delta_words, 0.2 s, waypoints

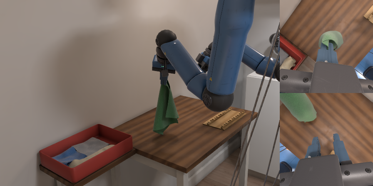R 232 451 1455, -54 84 0, -14 -9 99, 31. L 81 414 1334, -3 87 48, 97 15 -21, 2. Base. Camera 702, -2 33 94, 100 5 0

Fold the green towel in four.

R right 1 down 6 tipaway 1 ccw 4 tipleft 2 L left 1 up 3 tipaway 1 ccw 8 tipright 4 close 2 B500500500
